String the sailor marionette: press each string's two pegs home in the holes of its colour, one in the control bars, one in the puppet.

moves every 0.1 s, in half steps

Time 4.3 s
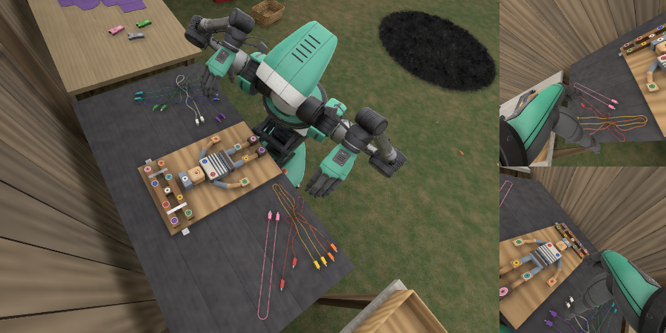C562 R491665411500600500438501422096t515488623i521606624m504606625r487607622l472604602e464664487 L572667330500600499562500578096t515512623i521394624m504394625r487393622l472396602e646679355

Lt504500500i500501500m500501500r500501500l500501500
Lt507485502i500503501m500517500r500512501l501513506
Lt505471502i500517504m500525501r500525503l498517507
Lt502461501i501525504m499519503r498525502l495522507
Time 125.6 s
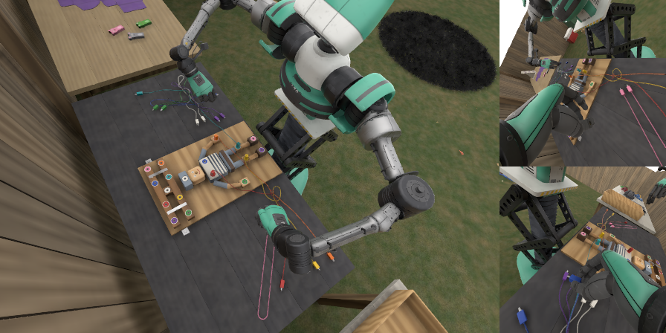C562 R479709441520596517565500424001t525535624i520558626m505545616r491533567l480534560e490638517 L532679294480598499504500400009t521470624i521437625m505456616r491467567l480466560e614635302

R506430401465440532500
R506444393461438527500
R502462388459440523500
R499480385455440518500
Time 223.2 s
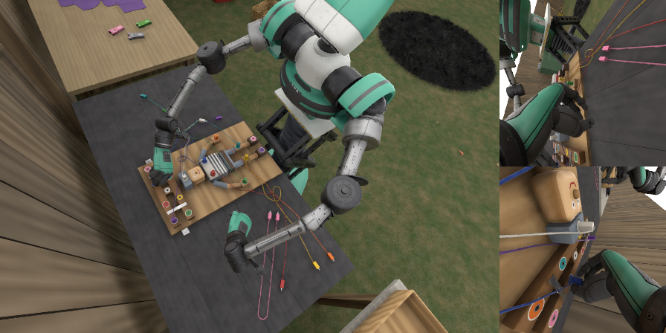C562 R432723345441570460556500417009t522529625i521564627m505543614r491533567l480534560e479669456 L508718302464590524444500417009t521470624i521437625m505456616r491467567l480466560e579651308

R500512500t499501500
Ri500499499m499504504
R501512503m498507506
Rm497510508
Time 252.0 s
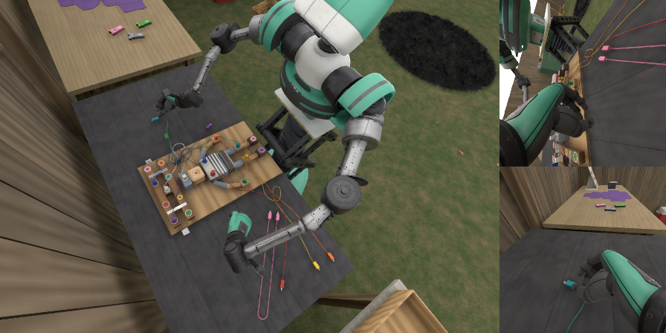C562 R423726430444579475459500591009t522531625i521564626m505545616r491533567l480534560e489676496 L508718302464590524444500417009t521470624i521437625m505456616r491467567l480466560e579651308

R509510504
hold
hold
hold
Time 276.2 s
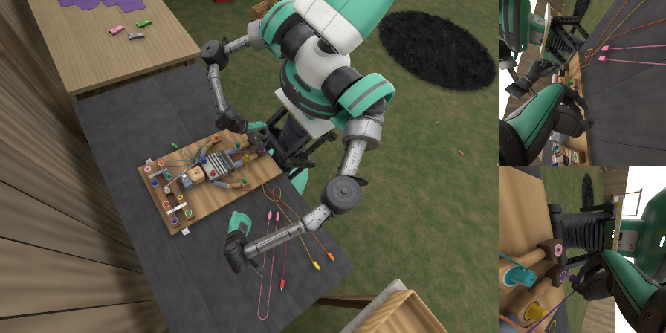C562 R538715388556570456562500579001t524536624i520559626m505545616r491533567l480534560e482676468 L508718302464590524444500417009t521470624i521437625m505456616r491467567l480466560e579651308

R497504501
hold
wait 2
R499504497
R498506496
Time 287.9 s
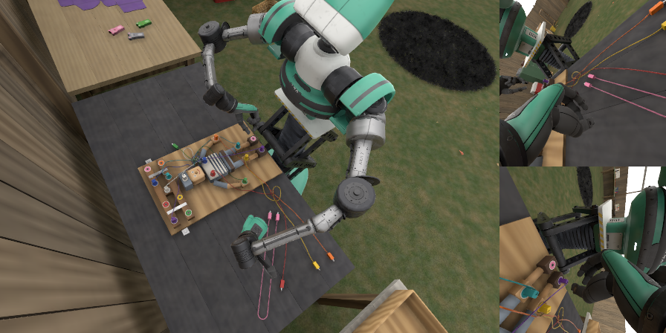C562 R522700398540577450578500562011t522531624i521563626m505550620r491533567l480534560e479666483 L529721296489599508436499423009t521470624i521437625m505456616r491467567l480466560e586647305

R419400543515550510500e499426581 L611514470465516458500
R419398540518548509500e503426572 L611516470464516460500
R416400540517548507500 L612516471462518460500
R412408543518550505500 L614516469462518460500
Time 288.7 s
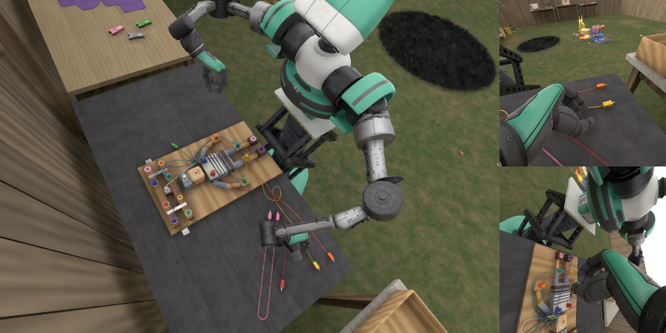C562 R482670417499591459600500498011t522531624i521563626m505550620r491533567l480534560e483644508 L574727282532584457420500440009t521470624i521437625m505456616r491467567l480466560e603644302

R377498556520550499500 L559508484479508484500
R375504554520550499500 L544506488489504491500
R377514553519550496500e502494504 L523504494
R380524551519548493500e496496495 L508502498498500499500
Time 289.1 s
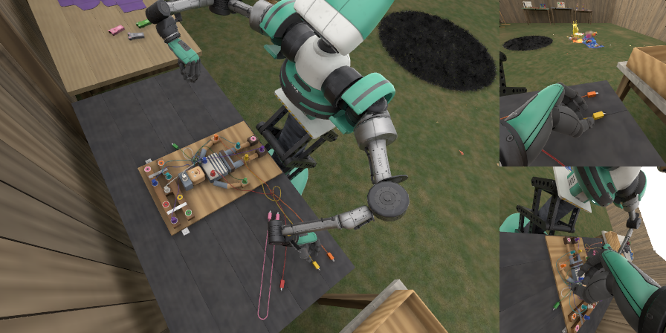C562 R457672428491596473593499464011t522531624i521563626m505550620r491533567l480534560e485642511 L582728280535579450418500442009t521470624i521437625m505456616r491467567l480466560e608644302

R395532543516542494500e494500491
R414536537512534496500
R437530526508522498500 L500500500
R458524516506512499500
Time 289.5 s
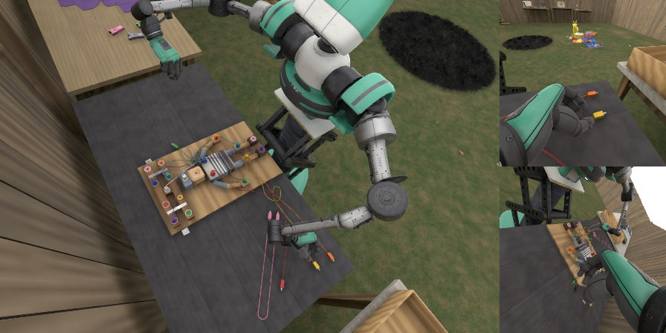C562 R441678436490598482584499445011t522531624i521563626m505550620r491533567l480534560e484643509 L581728280536579450418500442009t521470624i521437625m505456616r491467567l480466560e608644302

R478514507
R493506503502502501500
R500500500
hold
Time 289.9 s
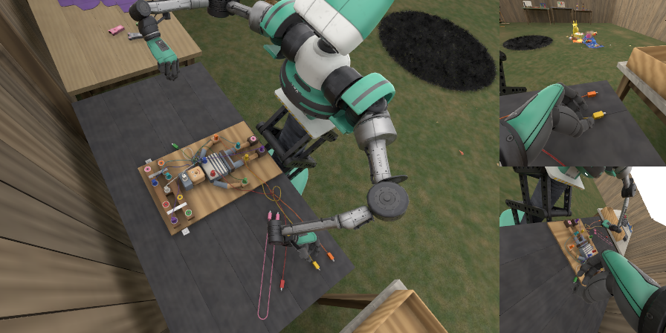C562 R439679437489598484583500444011t522531624i521563626m505550620r491533567l480534560e483643508 L581728280536579450418500442009t521470624i521437625m505456616r491467567l480466560e608644302

hold
L509516487
L518532473500502500500
L519536472
L513528480
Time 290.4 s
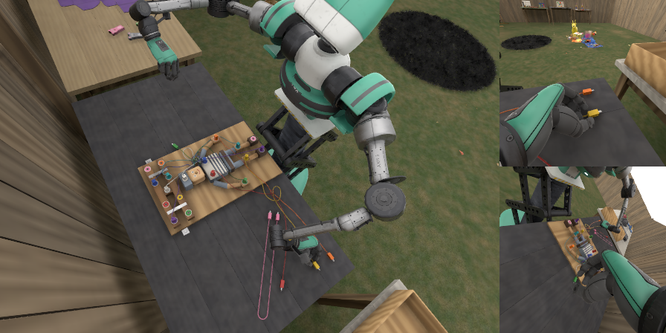C562 R439679437489598484583500444011t522531624i521563626m505550620r491533567l480534560e483643508 L584733276535579449418500443009t521470624i521437625m505456616r491467567l480466560e607646303

L508518488
L507510493
hold
L501504498m500499502
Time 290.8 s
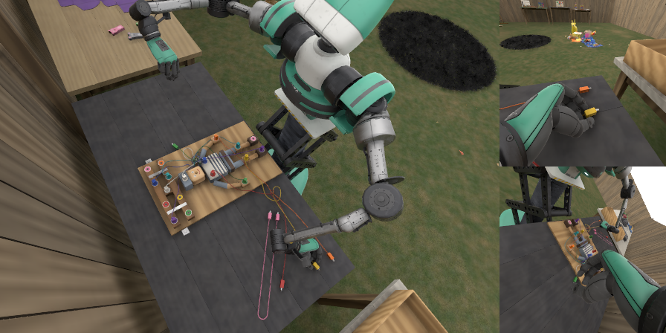C562 R439679437489598483583500444011t522531624i521563626m505550620r491533567l480534560e483643508 L585735274535579449418500443008t521470624i521437625m505457615r491467567l480466560e607647303

Lm500497503
hold
Lm500495504
Lt500494500i500504500m500494504
Lm500493504
Li500504500m500493505
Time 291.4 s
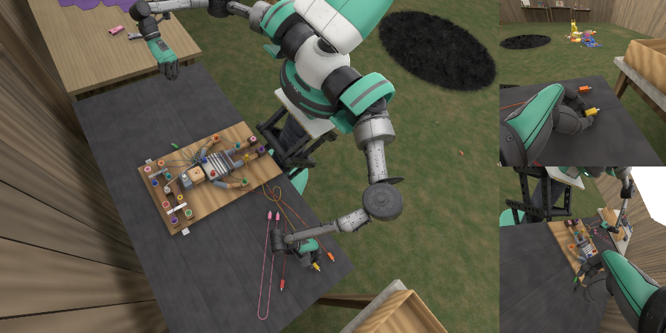C562 R439679437489598483583500444011t522531624i521563626m505550620r491533567l480534560e483643508 L585735274535579449418500443003t522466625i521439625m505456615r491467567l480466560e606647303

Li500504500
Lt499497500m499495504
Lt499496500i500504500
Lt500495500
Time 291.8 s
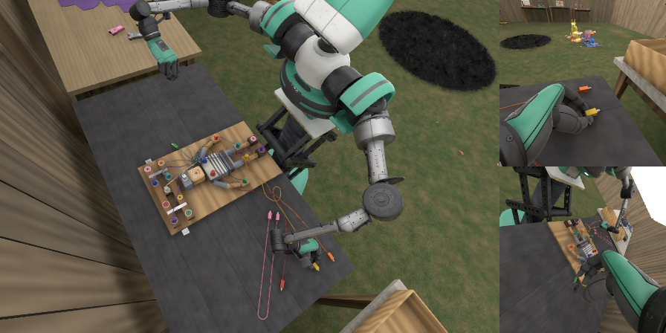C562 R439679437489598483583500444011t522531624i521563626m505550620r491533567l480534560e483643508 L585735274535579449418500443002t521465625i521440626m505455615r491467567l480466560e606647303

L503504499t501494499i500505499m499496503
Lt501494498i500507498m500497503
Lt502493497i499509497
hold
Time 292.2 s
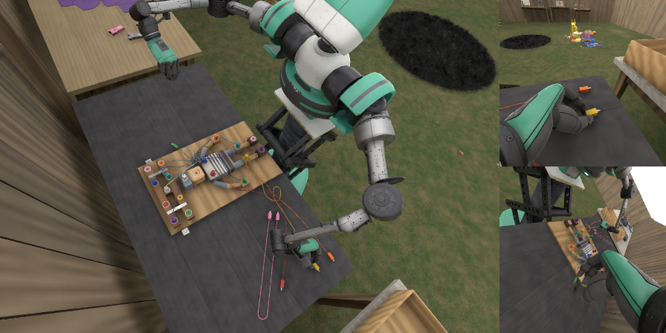C562 R439679437489598483583500444011t522531624i521563626m505550620r491533567l480534560e483643508 L585735274535579449418500443001t522465625i521441626m505456615r491467567l480466560e607647303

hold
hold
L500480500502500501500
L493452503503496502500
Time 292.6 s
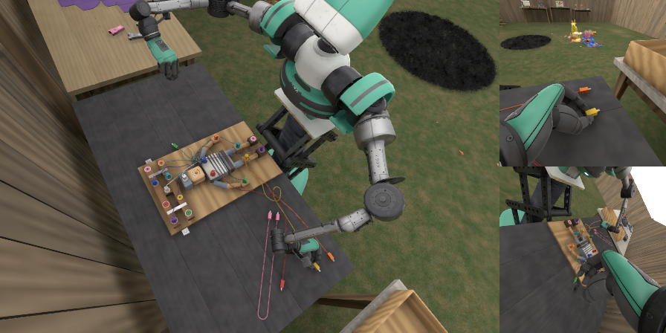C562 R439679437489598484583500444011t522531624i521563626m505550620r491533567l480534560e483643508 L585733274535579450418500443003t522465625i521441626m505453618r491467567l480466560e607646303

L478420507510488507500t499499500i500503499m500501499
L462400514516480513500t498499500i500504499e520464499
L450386517521474519500t498498499e511462498
L441380521525472521500t499495499i500505498e506464499
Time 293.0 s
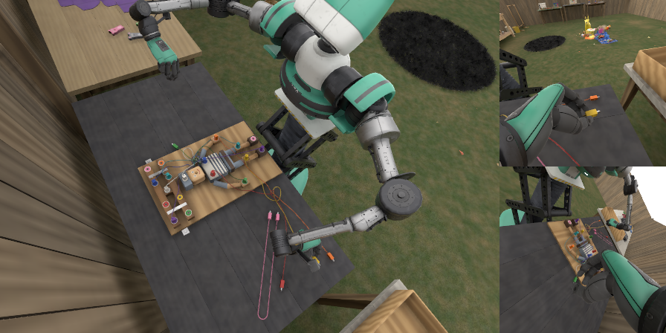C562 R440679437489598484583500444011t522531624i521563626m505550620r491533567l480534560e483643508 L578716277533586461425499434003t521467625i521442626m505455616r491467567l480466560e612640302

L436380525523470523500t502493498e496456499
L432382527522468524500t502491498e487444501
L419396533521468526500e473446501
L405416538520470528500e463462502
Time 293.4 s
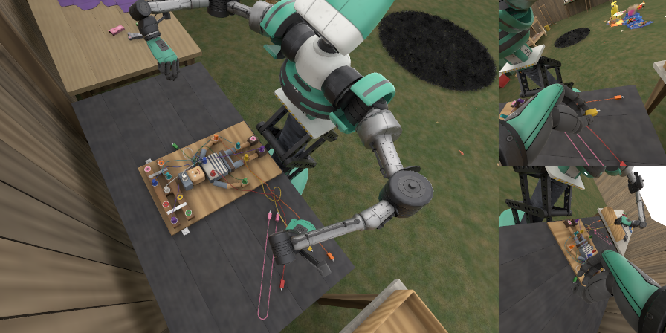C562 R440679437489598483583500444011t522531624i521563626m505550620r491533567l480534560e483643508 L562691284522596484443500418002t521464625i522440626m505455616r491467567l480466560e609630302

L391448546518470527500e451482501
L382472549517468528500e448492502
L378492551516468530500
L379498552512468532500
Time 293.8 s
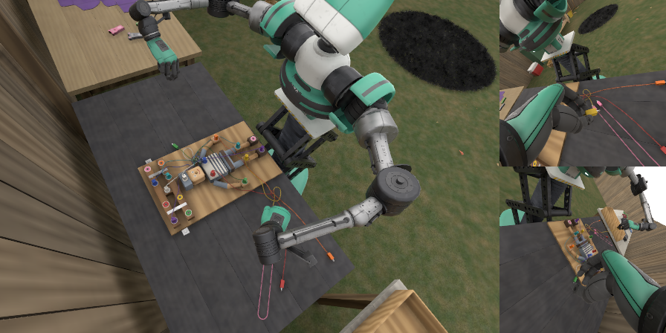C562 R439679436489598484583500444011t522531624i521563626m505550620r491533567l480534560e483643508 L538686295505600498461500408001t521464625i522440626m505455616r491467567l480466560e600628303

L378500554510470533500
L378502554510470533500e468506505
L377502556509468534500e471504505
L377502556507468533500e475508505
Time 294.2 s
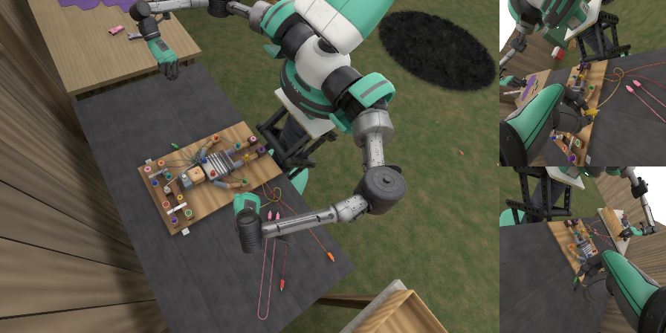C562 R439679437489598484583500444011t522531624i521563626m505550620r491533567l480534560e483643508 L513686306483599503482500402001t521464625i522440626m505455616r491467567l480466560e592629304

L379502557504468534500e473508504
L379504557503468535500e473510504
L379506557500468536500e475510505
L379514557499470535500e471518507
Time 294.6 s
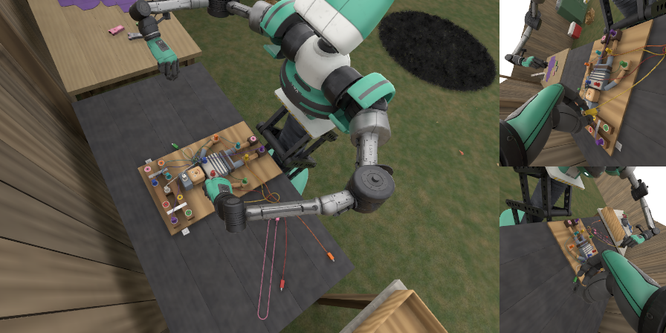C562 R439679436489598484583500444011t522531624i521563626m505550620r491533567l480534560e483643508 L488686317462592499503500400001t522464625i522440626m505455616r491467567l480466560e586630305

L384536556496468536500e467526507
L392562551496468536500e468534508
L408588545493468536500e473544508
L421604539491470535500e473552511
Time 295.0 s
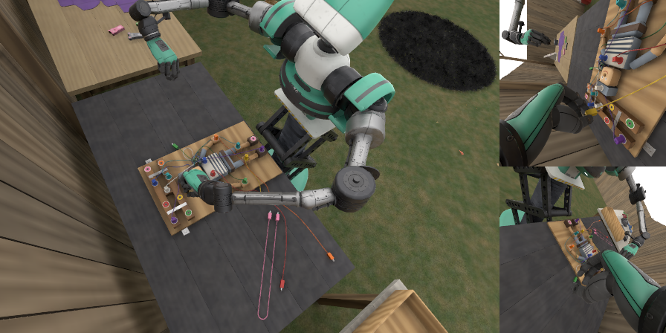C562 R439679437489598484583500444011t522531624i521563626m505550620r491533567l480534560e483643508 L467698326443581486524500403001t522464625i522440626m505455616r491467567l480466560e579636307

L440602532490474529500e472550513
L454590527492478523500
L465564520493486517500
L476546515496492509500
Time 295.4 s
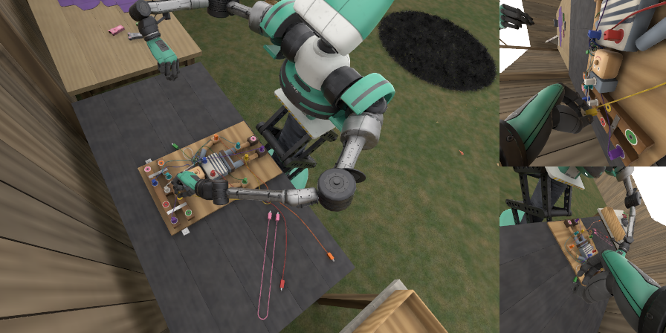C562 R439679437489598484583500444011t522531624i521563626m505550620r491533567l480534560e483644508 L458713331435572475536500407001t522464625i522440626m505455616r491467567l480466560e573645310

L488532507
L498522503499498502500
L502512501
hold
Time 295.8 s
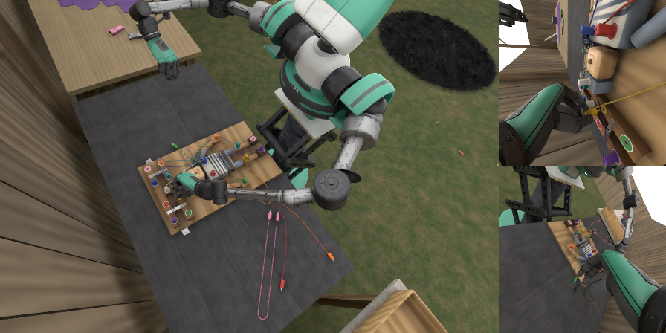C562 R439679437489598484583500444011t522531624i521563626m505550620r491533567l480534560e483643508 L457717331435571473538500407001t522464625i522440626m505455616r491467567l480466560e572648311

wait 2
L504502501
L507504500
L507506500
L504504501
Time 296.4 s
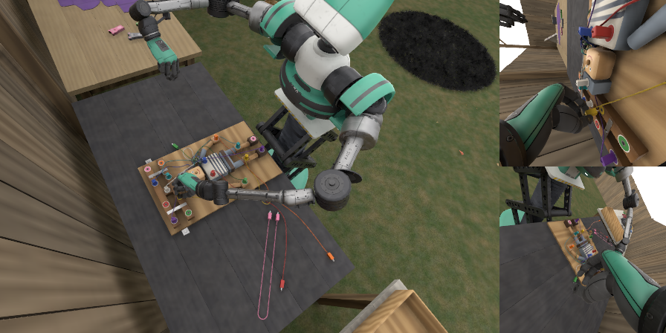C562 R439679437489598484583500444011t522531624i521563626m505550620r491533567l480534560e483643508 L458718331435571473538500407001t522464625i522440626m505455616r491467567l480466560e573649311

L502502501
hold
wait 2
L498500499
L497500501
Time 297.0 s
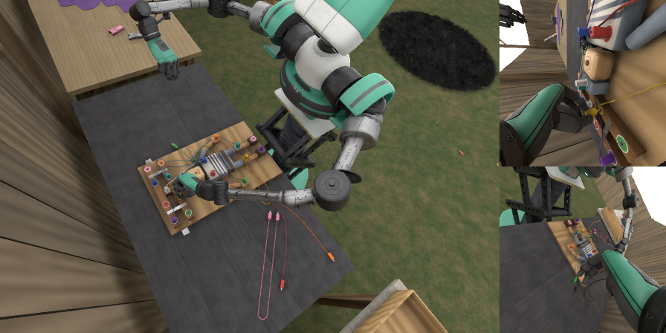C562 R439679437489598484583500444011t522531624i521563626m505550620r491533567l480534560e483643508 L458718331435571473538500407001t522464625i522440626m505455616r491467567l480466560e573649311

L497502501
L499504502
L500508500
L502512501
